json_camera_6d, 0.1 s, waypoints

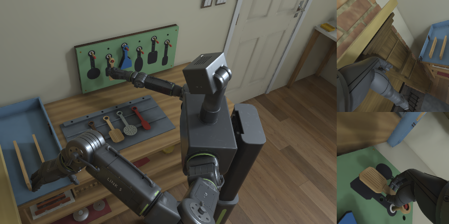R -327 -252 1708, -53 -64 55, -84 34 -41, 14, tips 13 27 104, 20 53 105, 6 53 105, -8 35 47, -18 35 43. L -303 190 795, -10 69 71, 100 6 8, 81, tips 13 10 103, 18 -89 104, 3 -90 105, -11 -90 102, -24 -88 86. Base. Camera 1276, 10 -69 -71
{"right": {"position": [-0.327, -0.252, 1.708], "rotation": [-0.079, 0.686, 0.723, -0.845, 0.339, -0.414], "gripper": 0.014, "thumb": [0.013, 0.027, 0.104], "index": [0.020, 0.053, 0.105], "middle": [0.006, 0.053, 0.105], "ring": [-0.008, 0.035, 0.047], "little": [-0.018, 0.035, 0.043]}, "left": {"position": [-0.303, 0.190, 0.795], "rotation": [-0.017, -0.719, 0.695, 0.995, 0.056, 0.082], "gripper": 0.081, "thumb": [0.013, 0.010, 0.103], "index": [0.018, -0.089, 0.104], "middle": [0.003, -0.090, 0.105], "ring": [-0.011, -0.090, 0.102], "little": [-0.024, -0.088, 0.086]}, "base": [0.000, 0.000, 0.000]}

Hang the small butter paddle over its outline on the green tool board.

{"right": {"position": [-0.336, -0.263, 1.718], "rotation": [-0.099, 0.697, 0.710, -0.852, 0.309, -0.423], "gripper": 0.000, "thumb": [0.013, 0.038, 0.101], "index": [0.019, 0.048, 0.103], "middle": [0.005, 0.046, 0.102], "ring": [-0.008, 0.035, 0.048], "little": [-0.018, 0.034, 0.043]}, "left": {"position": [-0.302, 0.190, 0.795], "rotation": [-0.017, -0.719, 0.694, 0.995, 0.057, 0.083], "gripper": 0.081, "thumb": [0.013, 0.010, 0.103], "index": [0.018, -0.089, 0.104], "middle": [0.003, -0.090, 0.105], "ring": [-0.011, -0.090, 0.102], "little": [-0.024, -0.088, 0.086]}, "base": [0.000, 0.000, 0.000]}
